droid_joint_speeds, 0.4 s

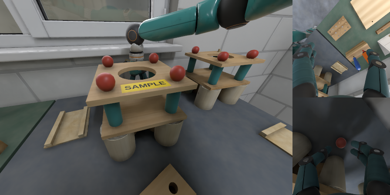R joints 63 59 -60 80 77 -79 108, 517 -327 56, 0 0 -100, 25 -97 0, 47, tips 0 -33 145, 12 32 147, -12 32 147. L joints 110 88 -95 109 -72 83 61, 429 332 293, 0 0 -100, 94 34 0, 126, tips 0 75 146, 12 -74 147, -12 -74 147. Torso joints 474. Base. Head -43 34. Camera 173 -60 305, 60 -56 -57, -68 -73 0

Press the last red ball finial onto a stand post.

[-0.01, -0.02, 0.00, -0.03, -0.01, 0.01, 0.00, 0.62, 0.000, 0.000, 0.000, 0.000, 0.000, 0.000, 0.000, 0.000, 0.000, 0.00, 0.00, 0.00, 0.00, 0.00, 0.00, 0.00, 0.00, 0.000, 0.000, 0.000, 0.000, 0.000, 0.000, 0.000, 0.000, 0.000, 0.000, 0.000, 0.000, 0.000, 0.00, 0.00]
